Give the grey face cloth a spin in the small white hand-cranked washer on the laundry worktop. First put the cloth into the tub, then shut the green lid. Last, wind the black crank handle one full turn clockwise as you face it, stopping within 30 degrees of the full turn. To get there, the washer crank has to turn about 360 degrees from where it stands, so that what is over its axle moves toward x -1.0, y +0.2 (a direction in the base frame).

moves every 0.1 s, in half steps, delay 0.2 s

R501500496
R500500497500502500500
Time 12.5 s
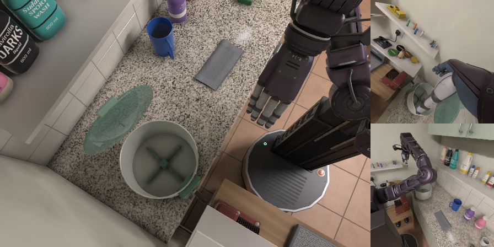C573 R534619295500600499450499413081t513490603i518589604m503590605r489590602l476588586e565610369

R491506496498506496500
R479514494497514490500
R462524494496526482500
R446536495494538475500e479504494
R431552495491548468500e472510494
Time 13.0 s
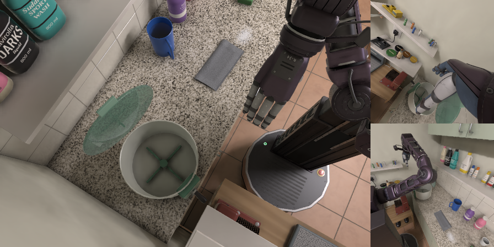C573 R531620295504600498444501417081t513490603i518589604m503590605r489590602l476588586e564610368

R419568501492556464500e470510493
R410584510494566461500e470510493
R406602519496576459500e469512492
R406622529498584459500e466514492
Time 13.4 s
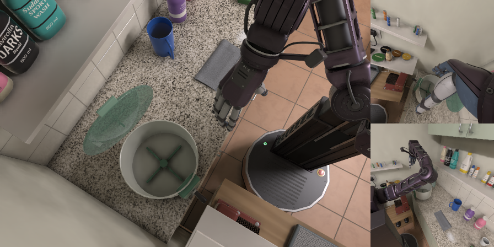C573 R519630295523597489423511437081t513490603i518589604m503590605r489590602l476588586e560611367

R409640544503590460500e464516491
R419656564509594462500e464518491
R432672584515598464500e464522491
R453676602518598469500e467522490
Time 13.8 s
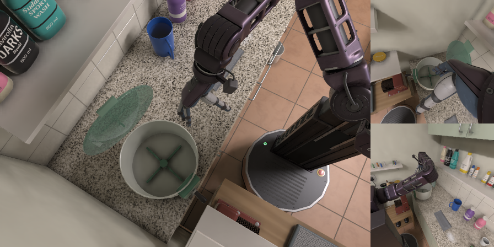C573 R498658302540585466409541495081t513490603i518589604m503590605r489590602l476588586e551615365

R475678619525598474500e469522492
R498670636531594478500e472522491
R520660650536590482500e472524491
R540640656538582489500e476520492
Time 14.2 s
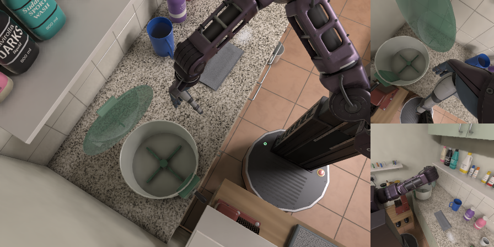C573 R488695324530582452440555557081t513490603i518589604m503590605r489590602l476588586e544620363

R558620662542576494500e478520493
R572596660542568497500e479522494
R578572649541560498500e482522497
R580552640540550500500e484520495
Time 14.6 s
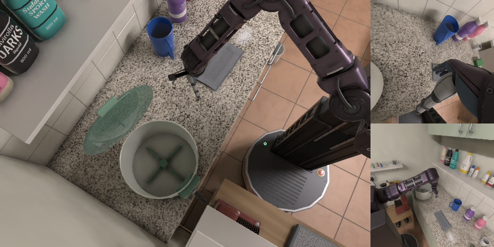C573 R495721353514591460482542589081t513490603i518589604m503590605r489590602l476588586e541623362

R576532625537542500500e485518496
R571518606532534501500e488516496
R561506586529528502500e490514497
R549502567523520502500
